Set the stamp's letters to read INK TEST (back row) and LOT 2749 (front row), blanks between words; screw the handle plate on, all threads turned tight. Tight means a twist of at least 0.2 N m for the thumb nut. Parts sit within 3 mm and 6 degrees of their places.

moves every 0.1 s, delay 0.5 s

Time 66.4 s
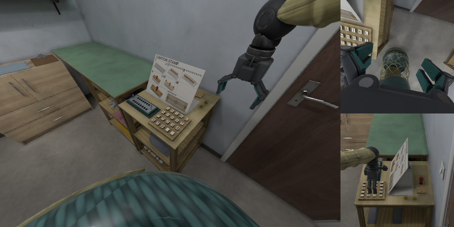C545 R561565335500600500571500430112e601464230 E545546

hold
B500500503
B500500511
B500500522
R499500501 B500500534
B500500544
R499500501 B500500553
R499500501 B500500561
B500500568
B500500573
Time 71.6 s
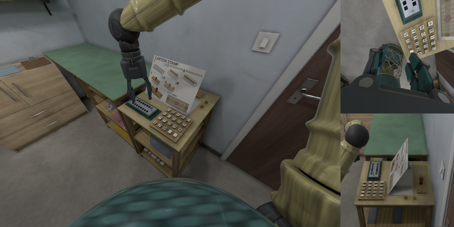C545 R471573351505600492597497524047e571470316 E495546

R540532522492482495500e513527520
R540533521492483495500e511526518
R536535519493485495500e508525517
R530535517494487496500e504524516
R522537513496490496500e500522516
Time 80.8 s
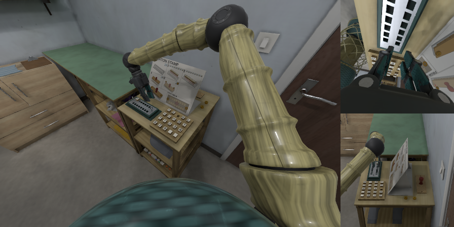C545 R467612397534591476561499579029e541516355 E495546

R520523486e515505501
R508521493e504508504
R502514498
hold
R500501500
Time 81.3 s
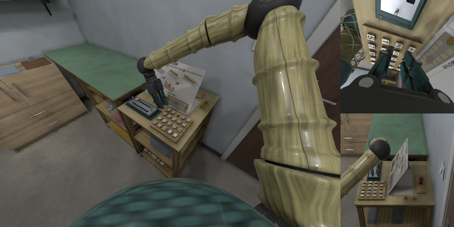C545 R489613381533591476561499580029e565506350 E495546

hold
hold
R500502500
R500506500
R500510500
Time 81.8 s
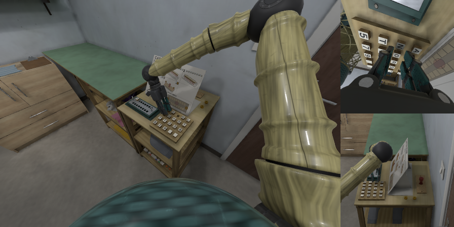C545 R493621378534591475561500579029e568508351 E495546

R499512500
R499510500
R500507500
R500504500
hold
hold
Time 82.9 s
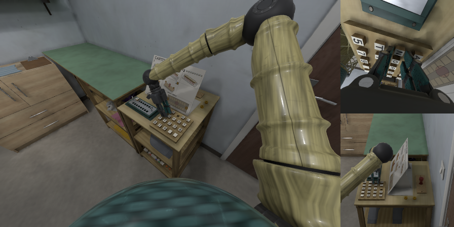C545 R493627378534591475561500579029e567511353 E495546

R500498500
R500496500500500500490e503500500
R500490500e504498499
R499482500e504493496
R497471501e503487492
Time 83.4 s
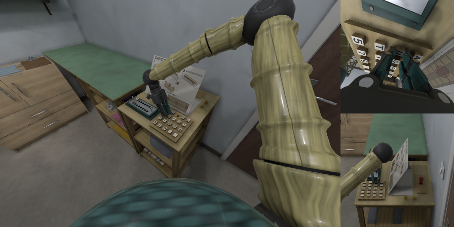C545 R493627378534591475560500580021e567511353 E495546

R493464504e499485491
R480471514e485494498
R467486524e469506506
R459497529e459513510
R458500529e458517511
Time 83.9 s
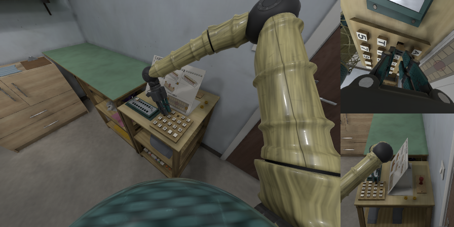C545 R493621378534591475560500580021e568509351 E495546

R458500529e457519510
R458501529e457520508
R457502529501501500500e455522507
R458501529e455524505
R459502528e454527504
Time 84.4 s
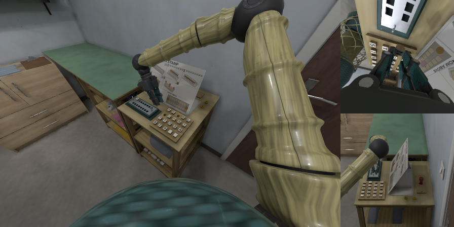C545 R478610389534590474560500580021e558508352 E495546

R462506526
R471516520
R483526512
R493525505
R498517501
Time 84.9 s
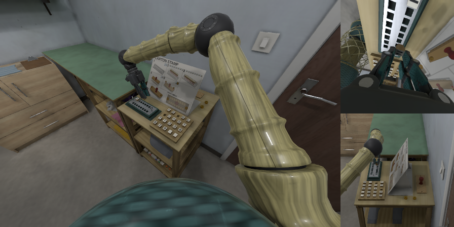C545 R456610405534590474561500579021e534520356 E495546

hold
R500502500
hold
hold
hold
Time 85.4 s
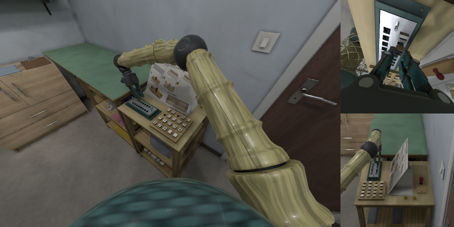C545 R445620413534591474561500579021e517533358 E495546

R500500499
R500502500
R500504501
R500504500
R500504500
R500504500
R500504499
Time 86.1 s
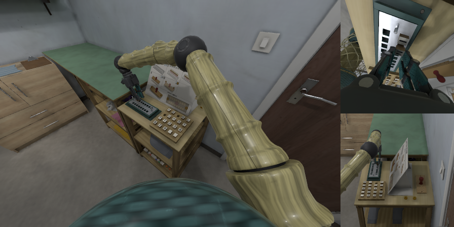C545 R445621413534591475561499579021e517534358 E495546

R500504499
R500505500
R500505500
R500504500
hold
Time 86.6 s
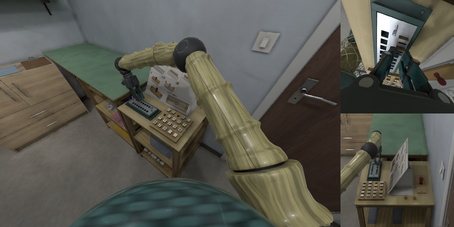C545 R445623413534591475561500579021e517535358 E495546

hold
R500502500500500500510
R500502500500500500508e502504502
hold
hold
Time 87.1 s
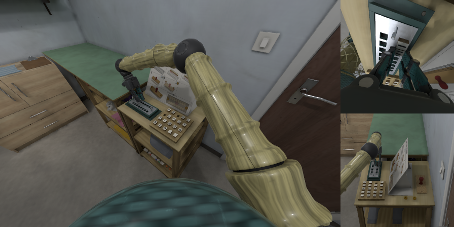C545 R445625413534591475561500579021e517536359 E495546

hold
R500500500
R500495500
R500490499
R501480499
R504467498
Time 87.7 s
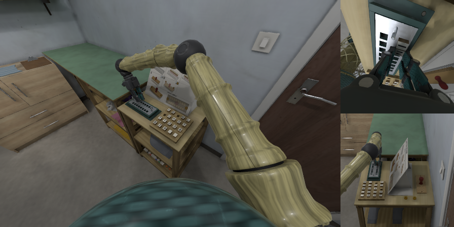C545 R445626413533591474561500579026e517537359 E495546

R514467492e520475497
R530479483
R543492478
R548497475e552473497
R548499474e552477496
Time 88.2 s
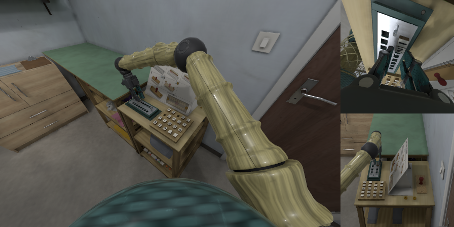C545 R445621413534591475561500579029e518534358 E495546

R548500474499500500500e549479494
R547499474e547481492
R547499474e547483491
R548500474e547484489
R548500474e546486488
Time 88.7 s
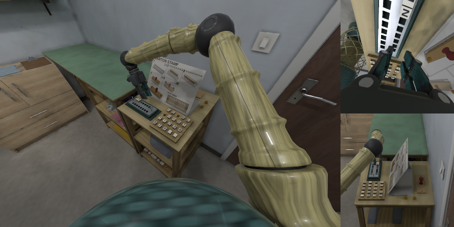C545 R462612404534591475561499579029e537519356 E495546

R548500474e545488486
R548500475e544489485
R548500475e544490483
R547500474e544491482
R541506477499499499500e537497486
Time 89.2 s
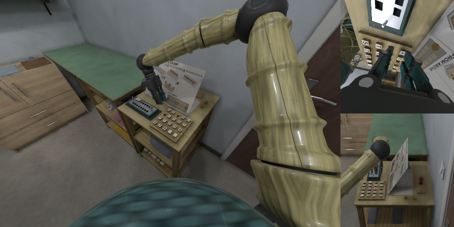C545 R488612389533591475561499579029e563508351 E495546

R532517483
R520522490
R508519496
R501512498500500500500
hold
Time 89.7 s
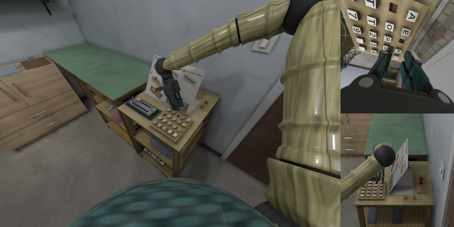C545 R513612375533591475561500579029e588502342 E495546

R500501500
hold
hold
hold
R499502500
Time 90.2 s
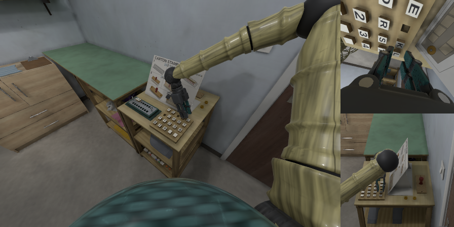C545 R523620370534591475560500580029e595504341 E495546

R499505500
R499510499e498507505
R499513499e498508506
R499511500500501500500e497506505
R499507500e498504503
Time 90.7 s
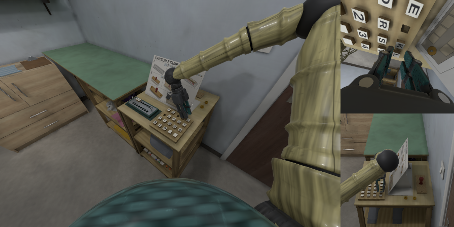C545 R523621370534591475560500580029e595504341 E495546

Re501502501
hold
R500500500
R500500500500500500485
R500500500
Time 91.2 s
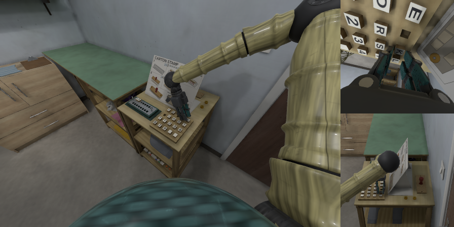C545 R522626370534591474561500579029e593507344 E495546

hold
hold
hold
R500499500
R500496500500500500490
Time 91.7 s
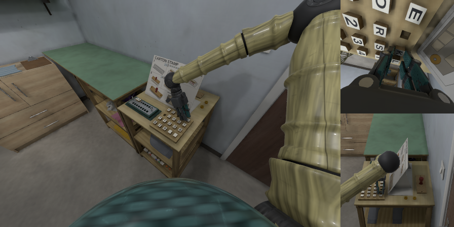C545 R522627370534591474561500579021e594508344 E495546

R499488499
R498479500
R493467503e500486491
R485462508e494487493
R471474516e476494504
R456490523e459503515
R449499527e451509520
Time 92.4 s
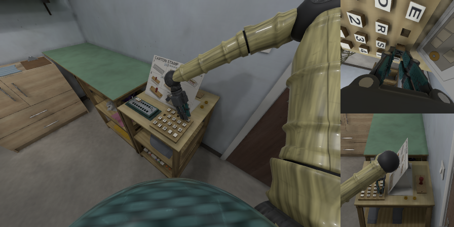C545 R522623370534591474561500579021e594506343 E495546

R449501527e452511519
R450501526e453513517
R449501526e453514515
R449501527e453516513
R449501526e452518512
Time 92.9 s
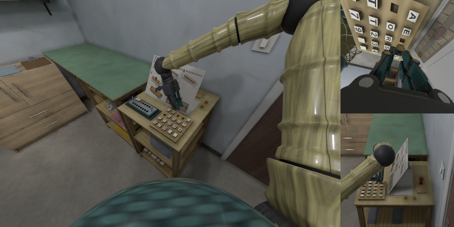C545 R507610378534590474561500579021e585502343 E495546

R450501526e451520510
R450501527e450521508
R450501526e449523506
R452503525e450526504
R462514520
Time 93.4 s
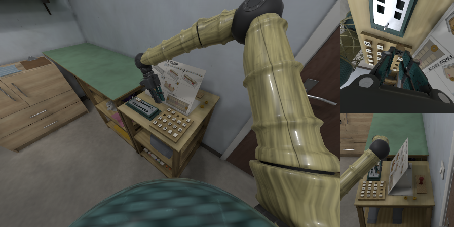C545 R480610393534590474561500579021e559509352 E495546

R474525514
R488525507
R496519502
R500509500501501501500
R501503500
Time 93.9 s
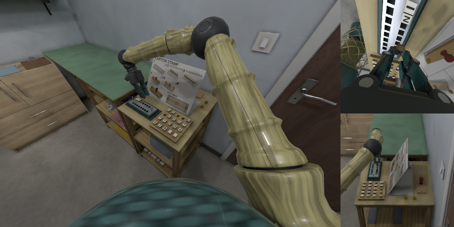C545 R454611407534590474561500579021e531522357 E495546

R501501500500500500500
hold
hold
hold
R500500500
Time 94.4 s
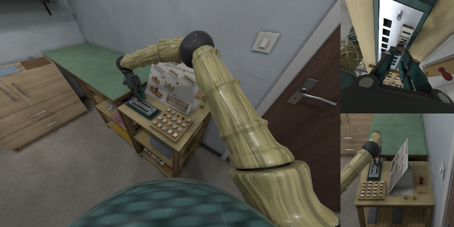C545 R449621410533591474561500579021e522531358 E495546

R499502500
R499504500
R499506500
R500506500
R500505500
R500505500
R500505500
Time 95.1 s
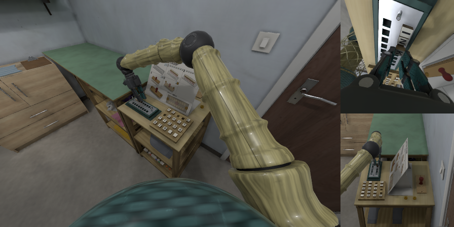C545 R449621410533591474561500579021e522531358 E495546

R500504500e502504502
hold
hold
hold
R500500500
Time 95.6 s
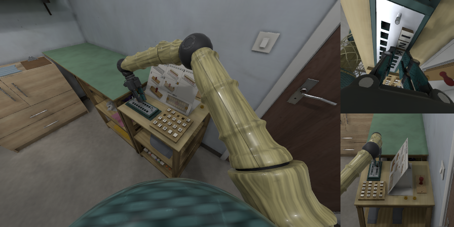C545 R449624410534591474561500579021e522533359 E495546

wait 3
R500500500500500500510
R500500500500500500508
hold
hold
R500498500
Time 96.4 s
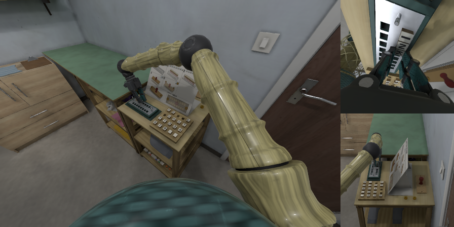C545 R449625410534591474561500579021e522534359 E495546

R500493500
R500484499
R502471497
R507467490
R518476476e529471495
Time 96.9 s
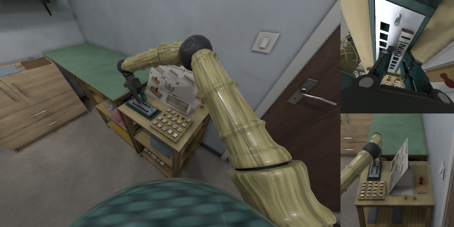C545 R449625410534591474561500579029e522534359 E495546

R528489465e540471495
R533496460e541472494
R532499459e539475493
R532499458e538477492
R533500459e536479491
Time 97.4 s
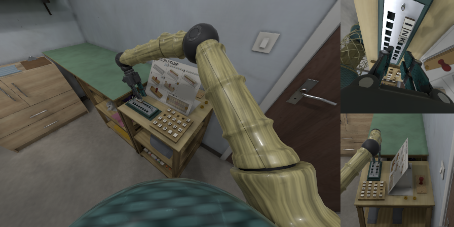C545 R451614407534591475561500579029e525526357 E495546

R533500459499500500500e535481490
R532500458e534482489
R532500458e533483488
R533500459499500499500e532485488
R533500459e531486487
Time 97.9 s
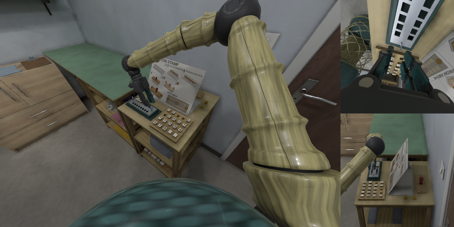C545 R469612385534591475561499579029e546511353 E495546

R532500459e530487487
R532500458e530488486
R529504463e526491489
R522515472e516499496
R514522482e506505503
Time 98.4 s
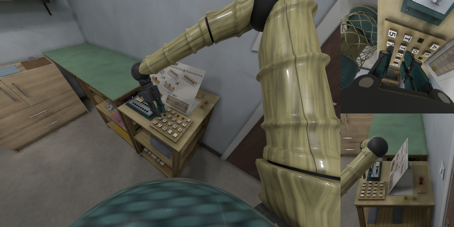C545 R486612362534591475560499580029e564501347 E495546

R506521492e499508506
R501513498e497506506
R500506499
hold
hold
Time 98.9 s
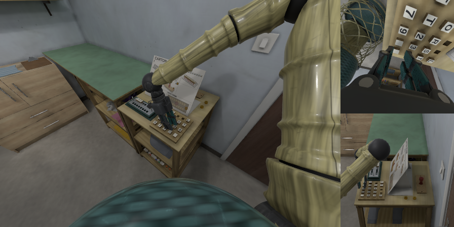C545 R501616344534591475561499580029e578495341 E495546

hold
R499503501
R499506501
R499510501
R500512501
R500510500
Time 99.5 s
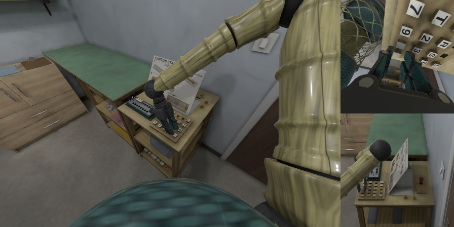C545 R502621342534590475561500580029e578498342 E495546

R500507500
hold
hold
R499500499500500500485
hold
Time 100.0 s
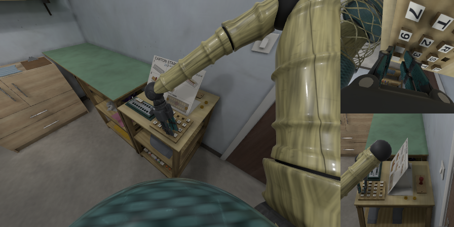C545 R502626343534590474561500579029e575500344 E495546

R500500500
hold
hold
R500499500
R500496500500500500490
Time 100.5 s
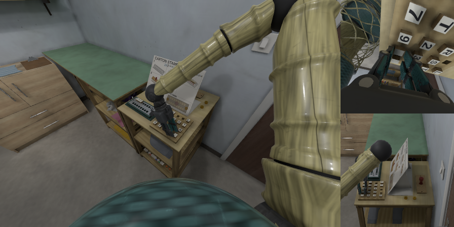C545 R501627343534590474561500579023e575501345 E495546

R500488500e506497496
R499479500e508492492
R496468504e507487489
R491462511e504486489
R481474525e490496499
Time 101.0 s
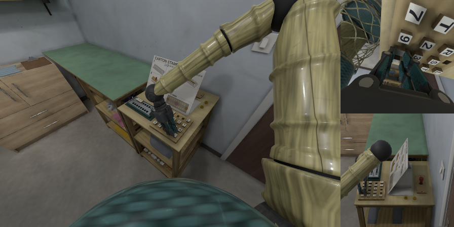C545 R502627343534590474561500580021e575501345 E495546

R471489538e475507510
R466499544e468513515
R465501544e467515516
R466501543e467516515
R466501544e466516514
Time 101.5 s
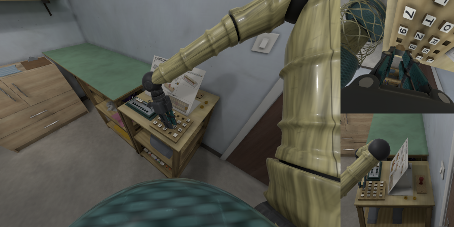C545 R499612347534591475561500580021e578496341 E495546

R465501544e465518513
R465501543e464520512
R466501543e463521511
R466501544e462523510
R466502544e461525509
